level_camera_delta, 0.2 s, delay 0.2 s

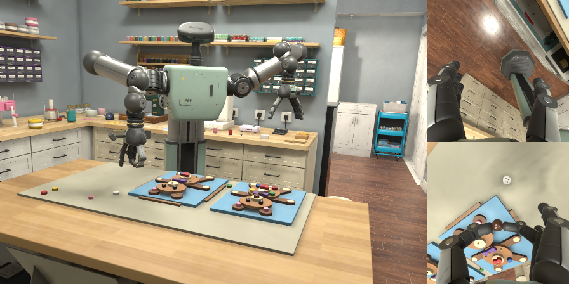R -269 352 1263, 1 100 -1, -59 1 80, 14, tips 0 -17 128, 23 77 145, 0 14 130, -23 77 145. L 342 190 1663, 0 100 0, -95 0 -31, 126, tips 0 76 145, 23 -74 147, 0 -74 147, -23 -74 147. Base. Camera 1324, 1 19 98, 100 -4 0

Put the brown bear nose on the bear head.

R608503507500496500486t500504498i500500500m500494497r500500500 L500500500500500500500 B500500500
